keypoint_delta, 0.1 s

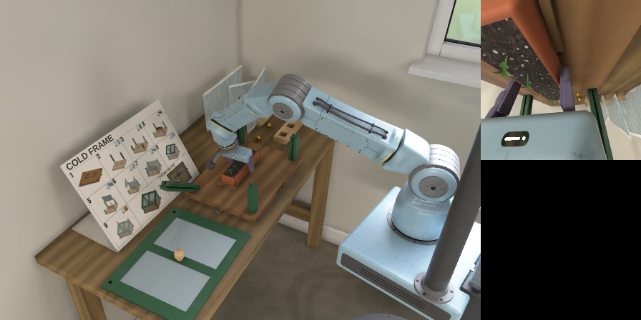R -34 964 1261, 17 96 23, -87 4 50, 66. Base. Camera 1018, -1 60 80, 100 1 0

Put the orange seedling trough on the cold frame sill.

R497478501500499501500499501 B500500500
